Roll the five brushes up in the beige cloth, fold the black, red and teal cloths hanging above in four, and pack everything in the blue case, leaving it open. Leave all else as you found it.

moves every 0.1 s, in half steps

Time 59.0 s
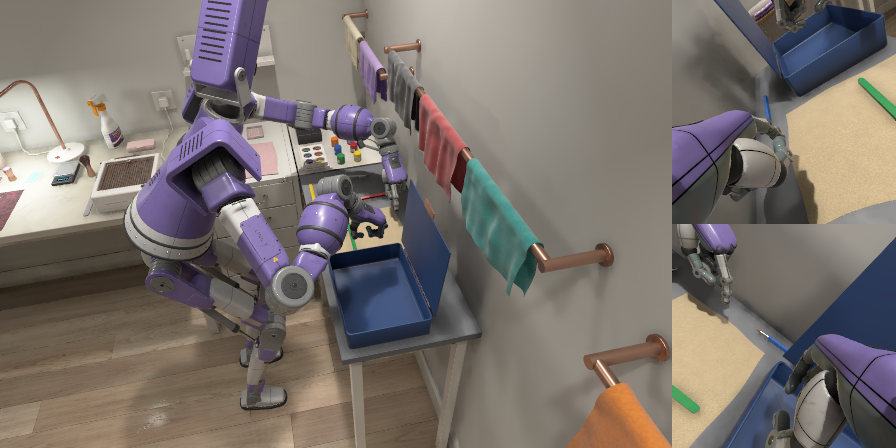C541 R509733496491600498596509525012t518528606i517565607m506544574r490540566e463702423 L532747560500600500467500594000t533422595i528390621m505460564r490462559e459697616

L462504559500508500500
L460510558500510500500
L459510555500510500500
L463510548499510502500
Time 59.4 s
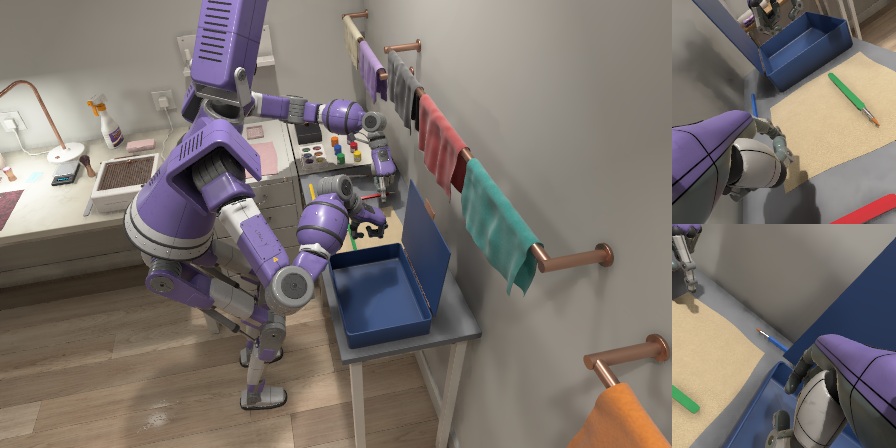C541 R509733496491600498596509525012t518528606i517565607m506544574r490540566e463702423 L523748574501600500474500596000t533422595i528390621m505460564r490462559e451697624

L469510540499508502500
L479508529502506501500
L487504519502504501500
L495500509
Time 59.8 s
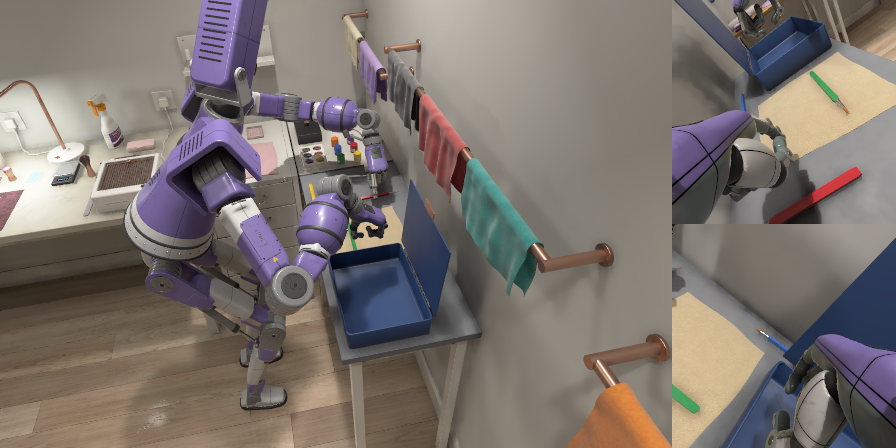C541 R509733496491600498596509525012t518528606i517565607m506544574r490540566e463702423 L518749580500600500478500598000t533422595i528390621m505460564r490462559e447696627

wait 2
L500500500
hold
Lt499506508i498500501
Lt497527524i494501502m500499503r500500501
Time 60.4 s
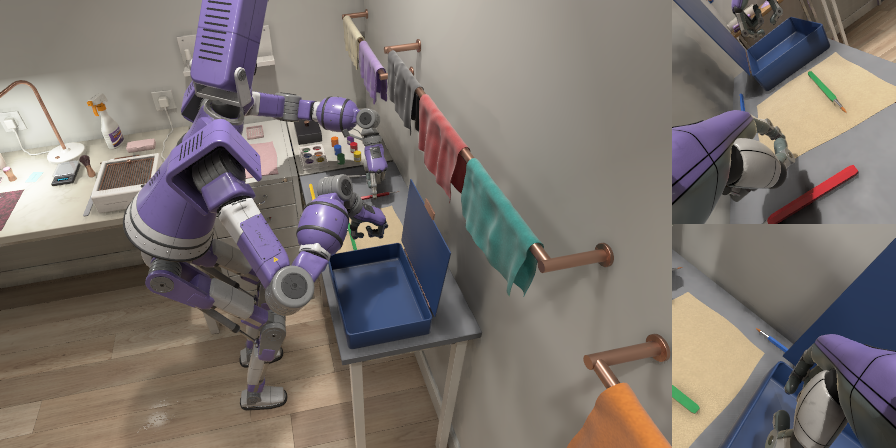C541 R509733496491600498596509525012t518528606i517565607m506544574r490540566e463702423 L518749580500600500478500598000t533424597i528390621m505460564r490462559e447696627

Lt491555530i491503502m501498507r500499503
Lt487570521i490505502m501499507r500499504
Lt486559505m501499506r500499504
Lt490537496m500498504r500498504
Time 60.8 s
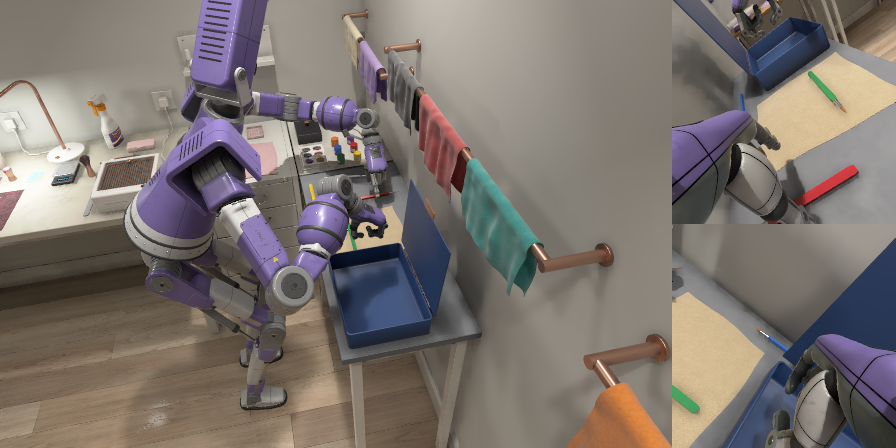C541 R509733496491600498596509525012t518528606i517565607m506544574r490540566e463702423 L518749580500600500478500598059t518501626i516394624m507458573r490461564e447696627

Lt495518496
Li499500500
hold
R501500503t500499500i500501500 Lt500491501i499504501
R502500507 Lt500488502i500509502
